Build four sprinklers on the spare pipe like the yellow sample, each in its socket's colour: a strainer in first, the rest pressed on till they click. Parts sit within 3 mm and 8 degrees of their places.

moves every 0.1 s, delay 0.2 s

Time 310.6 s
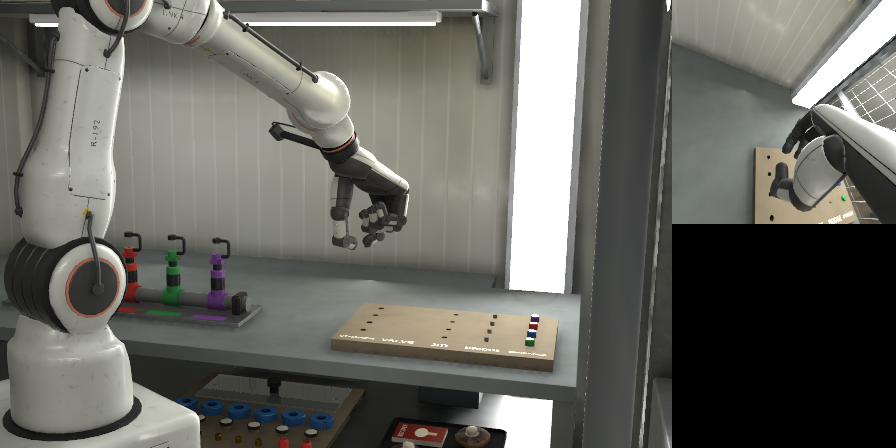C511 R521589625499600500571501570008t524545655i525587657m509561605r486557594l470555585e433488529

R563511489500503499500
R563510489
R562510489501503498500
R561510490
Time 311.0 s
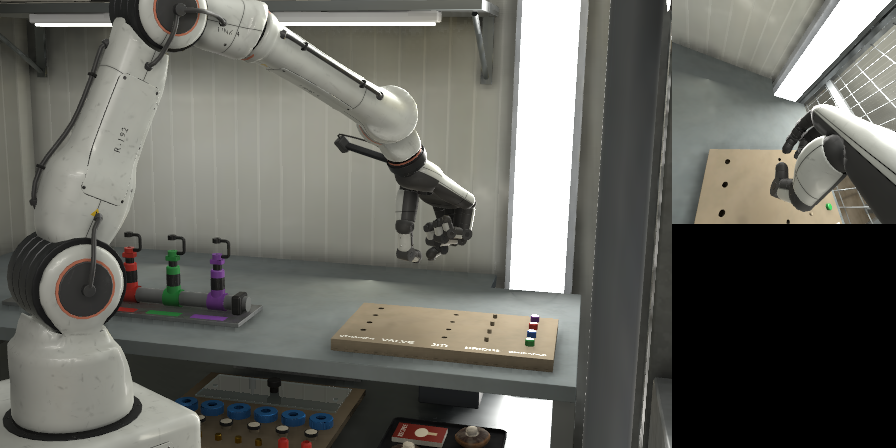C511 R549594620498600500574502568008t524545655i525587657m509561605r486557594l470555585e450494537

R562511490500503498500
R559511490500503498500
R551511491
R540508494501502498500
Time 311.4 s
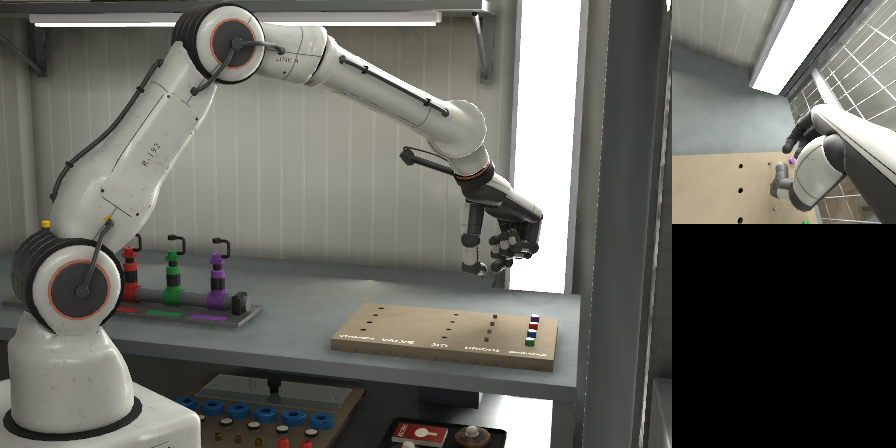C511 R576599616499600499576501565008t524545655i525587657m509561605r486557594l470555585e468505542

R529506496
R517504498
R507502499
hold
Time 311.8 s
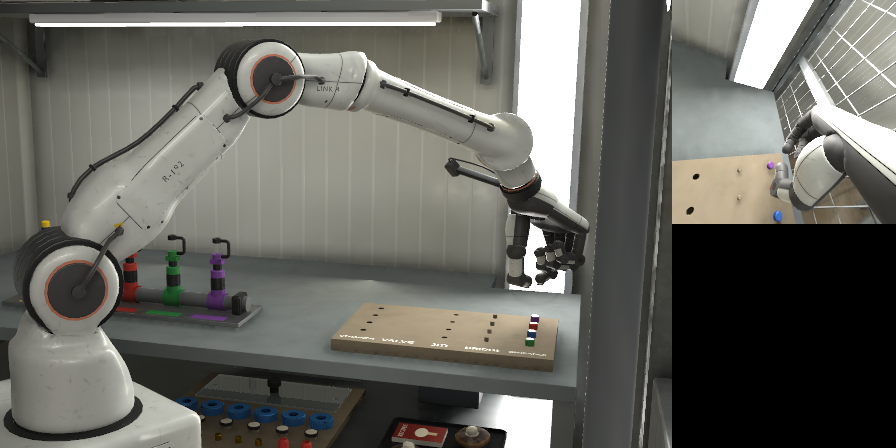C511 R589602613499600500577501563008t524545655i525587657m509561605r486557594l470555585e477514544

hold
hold
hold
hold
